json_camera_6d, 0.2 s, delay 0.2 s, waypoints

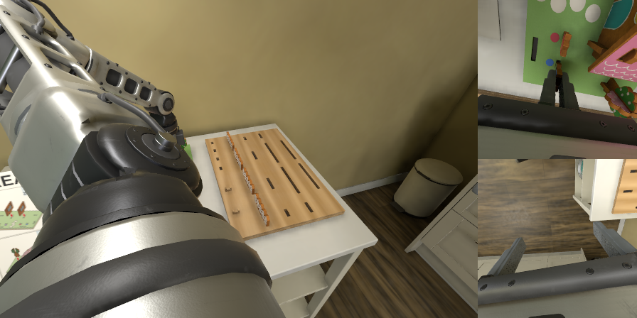R 305 63 196, 0 78 63, -44 -57 70, 110. L -204 17 673, 0 78 62, -28 -60 75, 7. Base. Head 64 39. Camera 519, 0 -78 -63
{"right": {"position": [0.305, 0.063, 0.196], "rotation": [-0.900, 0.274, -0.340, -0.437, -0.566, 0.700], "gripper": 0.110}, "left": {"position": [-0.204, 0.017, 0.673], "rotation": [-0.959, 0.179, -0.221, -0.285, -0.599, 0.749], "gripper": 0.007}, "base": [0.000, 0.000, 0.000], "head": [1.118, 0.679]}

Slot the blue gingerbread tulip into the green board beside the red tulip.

{"right": {"position": [0.305, 0.063, 0.196], "rotation": [-0.900, 0.274, -0.340, -0.437, -0.566, 0.700], "gripper": 0.110}, "left": {"position": [-0.203, 0.020, 0.676], "rotation": [-0.959, 0.178, -0.219, -0.282, -0.601, 0.748], "gripper": 0.000}, "base": [0.000, 0.000, 0.000], "head": [1.118, 0.679]}
